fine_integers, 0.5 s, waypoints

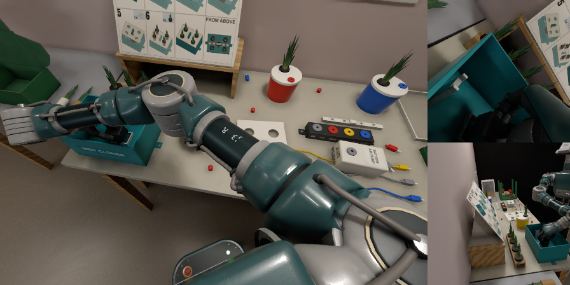R 573 144 64, -5 -31 -95, 84 -52 13, 34, tips 15 23 124, 23 72 125, 6 72 125, -10 43 56, -22 42 51. Base. Head -22 57. Camera 119 -26 553, 50 -20 -84, -37 -93 0
57288,14384,6443,25261,13696,-2783,3425,1482,2307,12415,2338,7225,12523,571,7239,12480,-1021,4272,5604,-2219,4197,5097,0,0,0,-3790,10010

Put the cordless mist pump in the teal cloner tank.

57505,14285,5478,25503,13669,-2538,1984,1661,5011,11616,2263,5815,12199,538,5925,12062,-1054,4217,5577,-2137,4103,5086,8,-2,-3,-3780,10011
